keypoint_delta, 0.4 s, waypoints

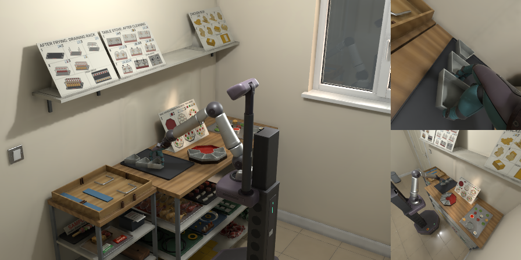R -252 1346 2792, 0 100 -1, -82 0 57, 75, tips 15 2 125, 23 92 126, 6 92 125, -10 40 61, -21 40 55. Base. Camera 1406, 0 37 93, 100 0 0

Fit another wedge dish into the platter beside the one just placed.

R571461553469500491529499511t501521500i499489500m500489499r500501496l500500497 B500500500
